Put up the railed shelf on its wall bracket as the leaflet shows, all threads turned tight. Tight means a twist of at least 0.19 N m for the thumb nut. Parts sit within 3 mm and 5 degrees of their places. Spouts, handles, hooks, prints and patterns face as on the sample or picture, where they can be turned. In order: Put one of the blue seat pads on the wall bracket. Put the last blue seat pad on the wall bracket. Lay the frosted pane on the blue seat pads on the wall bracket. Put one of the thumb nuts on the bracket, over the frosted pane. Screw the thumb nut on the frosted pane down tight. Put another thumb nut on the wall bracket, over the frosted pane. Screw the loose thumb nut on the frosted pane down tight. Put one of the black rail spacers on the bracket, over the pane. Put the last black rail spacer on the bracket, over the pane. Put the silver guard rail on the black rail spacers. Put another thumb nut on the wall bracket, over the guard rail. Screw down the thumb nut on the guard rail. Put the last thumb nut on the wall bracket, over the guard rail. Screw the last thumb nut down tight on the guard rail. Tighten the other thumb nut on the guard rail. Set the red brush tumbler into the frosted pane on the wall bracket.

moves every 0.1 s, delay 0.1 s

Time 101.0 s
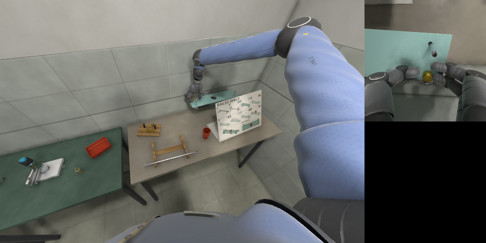C547 R519656456496599512406500465026t500477658i515524661m485528661e595528374

R495500510m500494499
R490499505
R485499501m500496499
R483499498m500499500
R488499494m500501500
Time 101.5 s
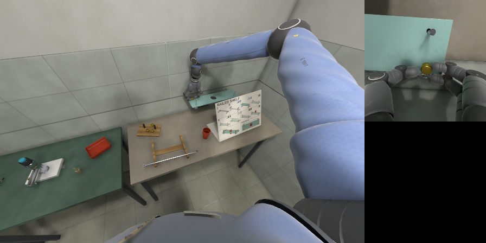C547 R515657460496599512406500466025t500475659i515523660m485522660e589530376

R495499489501500500500i500501500
R498499484t500505499e506498498
R498499480t500507498m500501500
R500499482t500509497
R507499488t500510496
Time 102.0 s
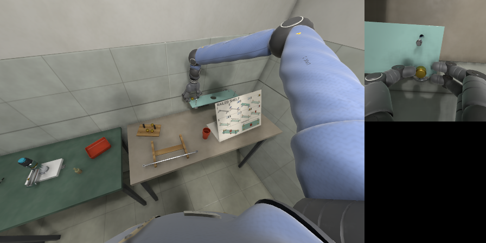C547 R514657454496599513406501466032t500469660i515524660m485523660e592528374

R512499496t500510496
R516499504t500502499
R511499509t500498501
R502499510t500496502
R497499511
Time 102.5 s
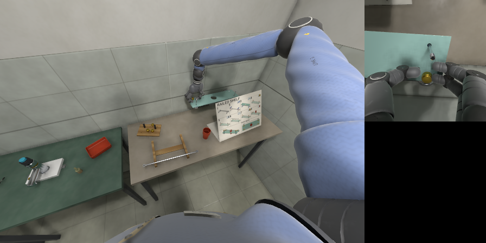C547 R520657456496599513406501465026t500477658i515524660m485527661e596529374

R497499513m500495499
R495500510m500494499
R489499504m500494499
R485498502i500500501m500495499
R483499499m500499500e483501505
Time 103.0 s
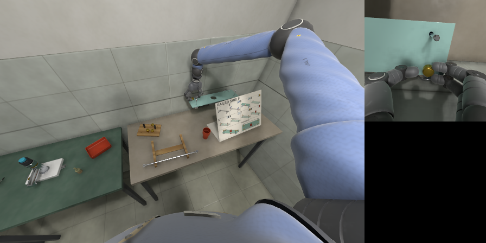C547 R517657460496599512406501465026t500475659i515524659m485523660e591530375

R488498494m500501501e492500502
R495498488e501501500
R499499484t500505498m500502500
R498499480t500507498
R500499482t500509497
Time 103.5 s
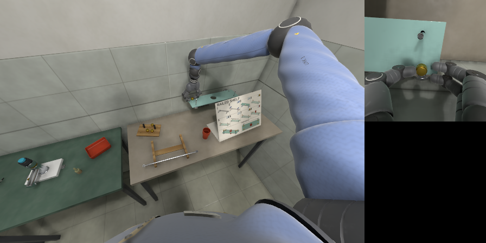C547 R514657456496599513406501466032t500469660i515524660m485523660e591528374

R506499488t500510497
R512499496t500509496
R515499503t500502499
R511499508t500498501
R502499510t500496501
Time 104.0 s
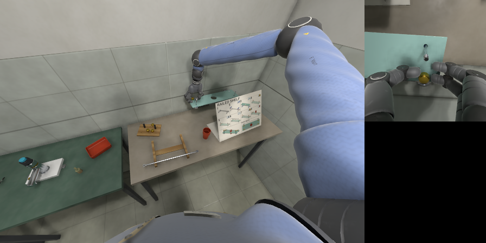C547 R519657454496599513406501466022t500479657i515524660m485524660e597528374

R497499512t500497501m500497500
R497499513
R495500510m500494499
R490499504
R488498500i500500501m500495499
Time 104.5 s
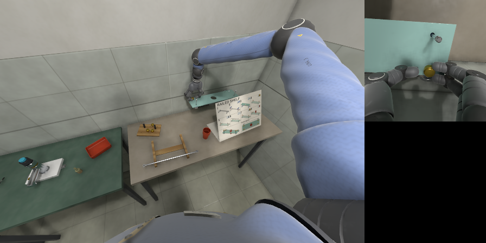C547 R518657460496599512406501465026t500475658i515523659m485524660e592530375

R492498497m500499500
R497498494m500501500e499499500
hold
Ri500501501
Rm500501500
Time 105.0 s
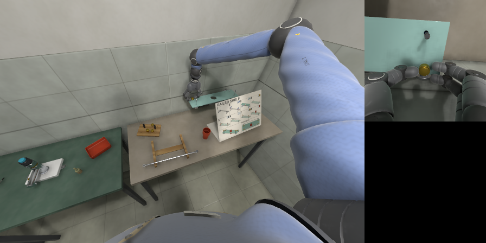C547 R516657459496599513406501466026t500474659i515523660m485523660e591529375

hold
R500499499499500499500t500498499i500503500m500503500
R501499500498500499500i500504500
R501499500498497499500t500498500i500504500
R501498500499491500500i500503500
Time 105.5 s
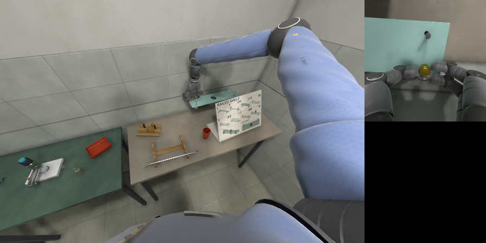C547 R516657459497599511406501465030t500473658i515526660m485525660e589529376

R500498499500486500500
R500498498500485500500i500500501
R499499498500485500500i500499500
R499499499500485500500
R499498499500485500500i500499500
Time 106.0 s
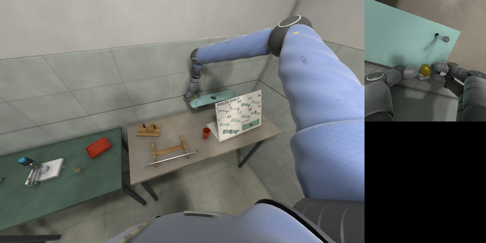C547 R516657459494599508420500440032t500472659i515527660m485526660e589527375

R499498499500486500500i500499500
R499498499500489500500
R499498499
hold
hold
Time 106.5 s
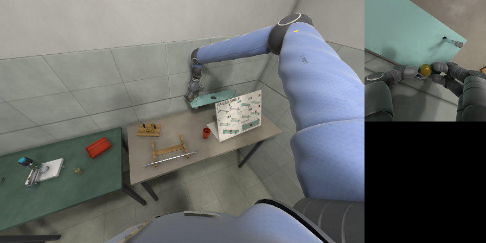C547 R516657459493599507431500428031t500472659i515526660m485526660e589526375

Rt500505500i500495500m500495500
hold
Ri500495500
Rt500503500i500495500m500495500
Rt500503500i500495500m500495500
Rt500498500i500495500m500495500
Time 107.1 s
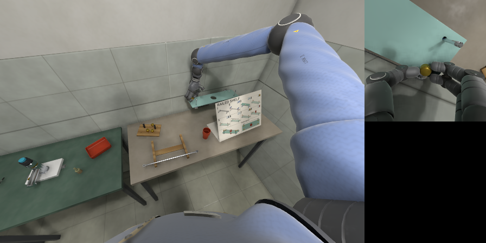C547 R516657459493599507430500428020t500477659i515520660m485520660e589526375

R499498498501499500500i500495500m500495500
R499498498501501500500i500500499m500495500
R500498499500507500500i500501500m500495500
R500499500500513500500t500505499i500497499m500498499
R500499500500516500500t500511495i500491496m500494496
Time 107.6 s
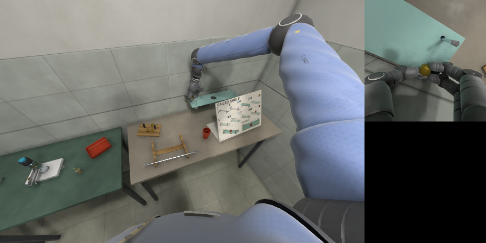C547 R516656459493599508426500433018t500475659i515518660m485514661e589526375

R500499499500517499500t500516492i500486494m500490494
R500499499500517499500t500516491i500485492m500488493
R500499499500517500500i500484492m500487493
R500499499500518500500t500515493
R500499499501518500500t500514493i500483491
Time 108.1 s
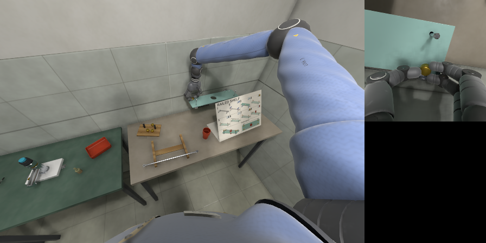C547 R516656459497599510407501463013t500480657i515517661m485514660e590530376

R499499499501517499500m500486492
R500499500500517499500
R500500500500517500500
R500500500501516500500
R500500500501510500500
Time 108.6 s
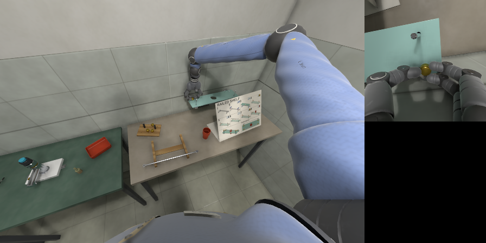C547 R517656459500599511400501493013t500480657i515517661m485514660e589533377

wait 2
Rt500511495i500487493m500489494
Rt500504498i500495498m500496498
Rt500499500i500501500m500501500
Rt500498500i500502500m500502500
Rt500496500i500504500m500504500
Rt500495500i500505500m500505500
Rt500491503i500509500m500511500
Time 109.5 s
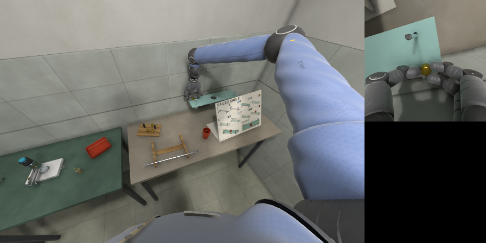C547 R517657460500599511400501496017t500478657i515519661m485516660e589534377

Rt500495501i500509500m500509500
R499498498t500498501i500508500
Ri500506500m500502500
hold
Ri500499500
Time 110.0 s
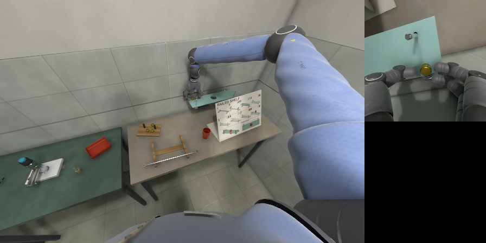C547 R517657459500599511400501496033t500472659i515529660m485526660e590534376

Ri500497500
Ri500496500
R499498498500499500500
R499498498500493500500
R499498498500487500500e496497501
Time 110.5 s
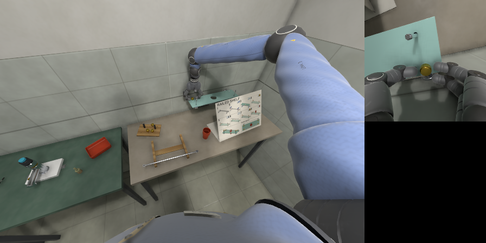C547 R517657459500599511400501491032t500472659i515526660m485526660e590533376

R499498499500484500500
R499498499500483500500
R499499498500483500500
R499499498500483500500
R499498499500484500500
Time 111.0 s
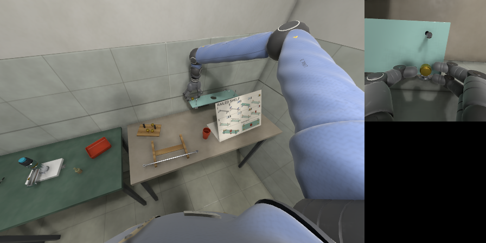C547 R516657459497599510407501464031t500472659i515526660m485526660e590531376

R499498499500484500500
R499498499500483500500
R499498499500483500500e494496501
R498498499500484500500
R499498498500485500500
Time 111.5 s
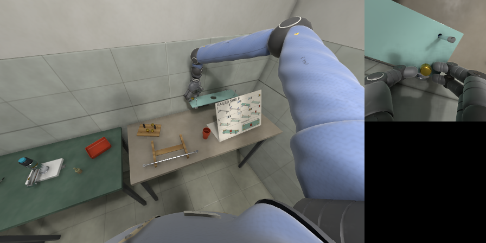C547 R516656459494599508425501434031t500472659i515526660m485526660e589527375

R499499498500491500500
R500499499500497500500
hold
hold
R499498498t500504500i500496500m500495500
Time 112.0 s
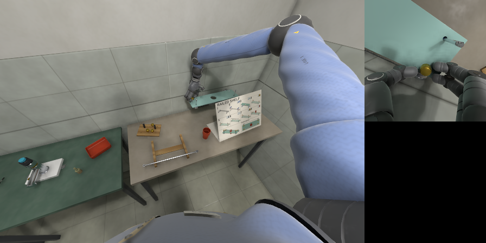C547 R516657459493599508431500428031t500472659i515526660m485526660e589527375

Ri500495500
Rt500504500i500495500m500495500
R499498499t500503500i500495500m500494500
Rt500503500i500495500m500495500
Rt500503500i500495500m500495500
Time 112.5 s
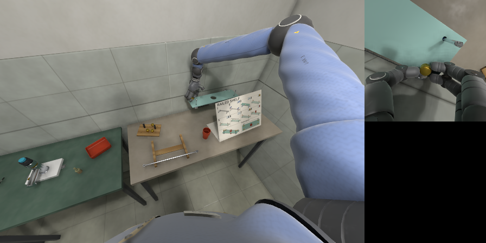C547 R516656459493599508431500428019t500477659i515519660m485519660e589527375

Rt500499500i500495500m500494500
R499498499500501500500i500500499m500495500
R499498499500507500500i500500499m500494499
R500499499500514499500t500505498i500497498m500498498
R500499499500517499500t500511495i500491497m500494496
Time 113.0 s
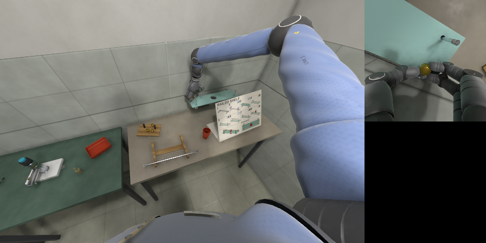C547 R516656459493599508426500433017t500476659i515518660m485514661e590527375

R499499500500517500500t500514493i500488495m500491494
R500498500501517500500t500511494i500489495
R499499499501517500500t500512494i500487494m500491496
R500499499500517500500t500513493i500486493m500491496e496506502
R500499499500517500500t500515492i500485492m500490496
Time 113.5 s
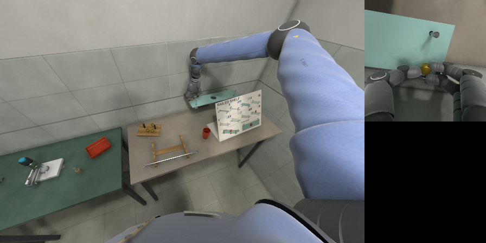C547 R516656460497599510407501463013t500480658i515518661m485512658e590530376

R500499499500517499500i500484491
R500500499500517500500t500516491i500482491m500489496
R500500500500518500500
R500500500500517500500
R500500500501510500500
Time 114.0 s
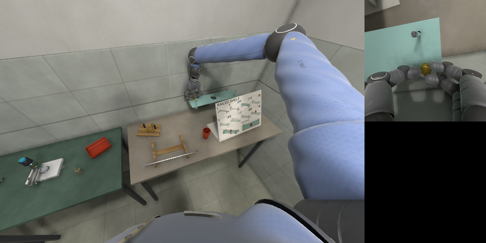C547 R517656460500599510400501490012t500480659i515518661m485511659e589533377

R500500500501504499500
hold
R500500499500501500500
Rt500513493i500486493m500493497
Rt500504498i500495498m500497499
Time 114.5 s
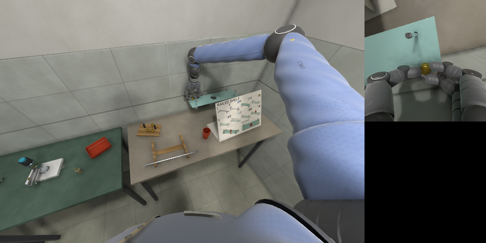C547 R517656460501599511400501495012t500480659i515518661m485511659e589533377

R500500498t500499500i500501500m500501500
Rt500498500i500502500m500502500
Rt500496500i500504500m500503500
Rt500495500i500505500m500505500
R499500497500499500500t500491500i500509499m500515501
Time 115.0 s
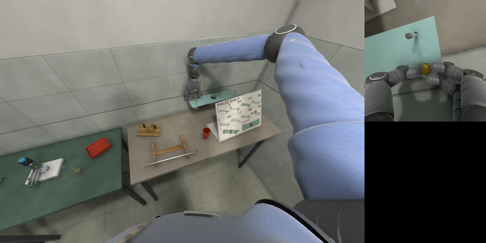C547 R517656460501599511400501496018t500476659i515521661m485513658e589534376

R499500497500493500500t500495500i500507499m500518502
R499498498500486500500t500498500i500503499m500514501
R499498499500483500500i500501500m500504501e498496500
R499498499500483500500t500501500i500499500m500498500
R498498499500484500500
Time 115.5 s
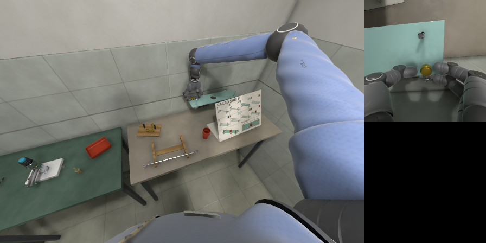C547 R516657459498599511404501473033t500472658i515527660m485528660e590531376

R499499498500484500500
R499498499500483500500
R499498499500483500500
R499498498500483500500
R499498498500484500500
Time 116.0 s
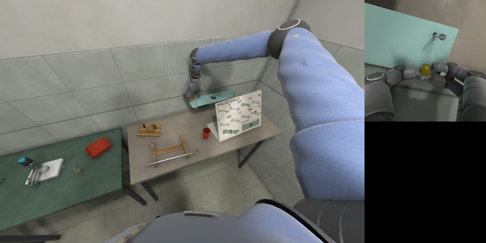C547 R516657459495599509415501447032t500472659i515526660m485526660e590530376

R499498499500484500500e495498501
R499498499500485500500
R499498499500491500500
hold
R499499499500499500500
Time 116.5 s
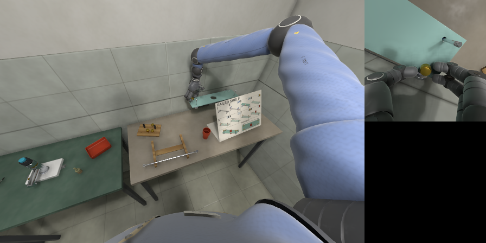C547 R516656459493599508430501428032t500472659i515526660m485526660e589527375

hold
hold
Rt500504500i500496500m500496500
R499499498500501501500i500495500m500495500
Rt500504500i500495500m500495500
Rt500503500i500495500m500495500
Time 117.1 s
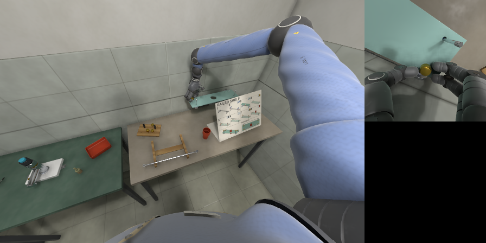C547 R516657459493599507430500428026t500475659i515524660m485524660e590528375

Rt500503500i500495500m500495500
Rt500503500i500495500m500495500
Rt500498500i500495500m500495500
R499498498501501499500i500498500m500495500
R499498499501507499500i500500499m500495500
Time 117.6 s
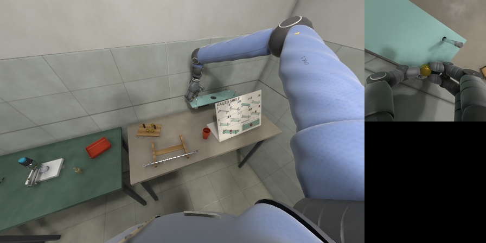C547 R516657459492599507430500428017t500477659i515518660m485517660e590528375

R500498499500513500500t500504498i500497498m500498498
R500499499500516500500t500511495i500493496m500495496
R500499499500517500500t500515493i500489495m500492495e496505502
R500498499500517500500t500512495
R499498500500517500500t500512495i500488495m500489495
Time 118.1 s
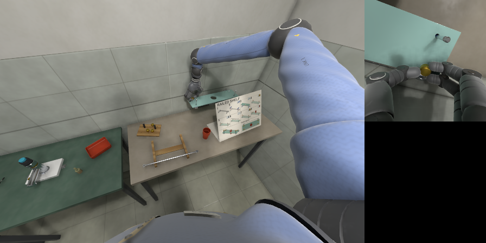C547 R516657459495599509414501449014t500480657i515516660m485515660e590529375

R499499500500517500500t500512494i500487493m500486492
R499500500500518500500t500513493i500487492
R499500501501518500500m500484491
R499500501501517500500t500513494
R499500502500518500500
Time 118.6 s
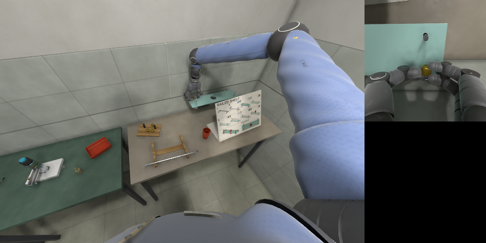C547 R517656459498599511403501478013t500480657i515515660m485518661e591532376

R499500502500517500500
R498500503500511500500
R499500503
Rt500514493i500490494m500485492
hold
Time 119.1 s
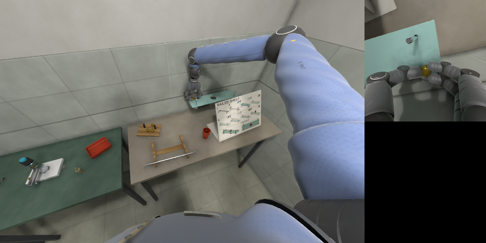C547 R517656459500599511400501496013t500480657i515514659m485518661e590534377

Rt500511495i500492496m500488494
Rt500504498i500497498m500496498
Rt500499500i500501500m500501500
Rt500498500i500502500m500502500
Rt500496500i500504500m500504500
Rt500495501i500505501m500505500
Rt500490501i500516502m500510499
Rt500494501i500518503m500507499
Ri500519503
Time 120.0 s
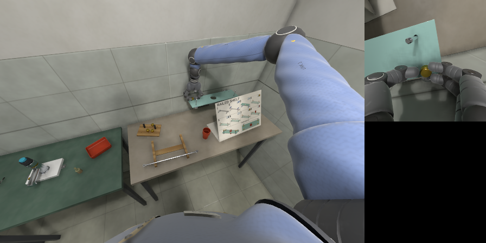C547 R517657459500599511400501496024t500474657i515517658m485524661e590534377

Ri500505501
Ri500499500
hold
Ri500497500
hold
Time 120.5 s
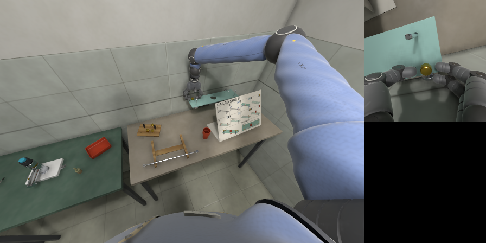C547 R517657459500599511400501496036t500470658i515529660m485528660e590534376

hold
R499494498
R499489498
R500482497500497499500e498490499
R500476495500493499500e501485497
R500472492500489500500e507484495
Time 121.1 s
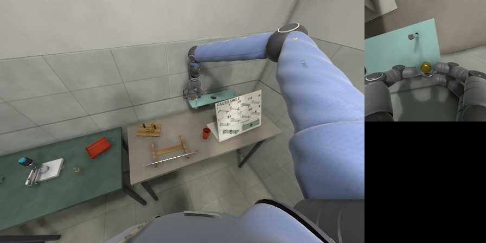C547 R517653459500599511400501495035t500470658i515528660m485528660e590531376

R501472490500486500500e509484494
R501474491500485500500
R501478492500487500500
R500485494500491500500
R500490496500495500500
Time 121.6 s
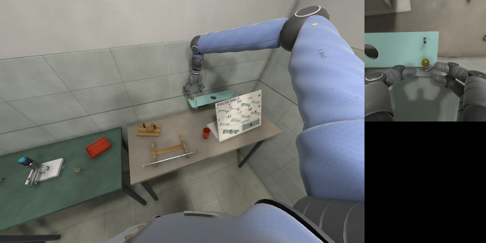C547 R518639455497599512404501471035t500470658i515528660m485528660e596521372

R499495497
hold
hold
hold
R495500497
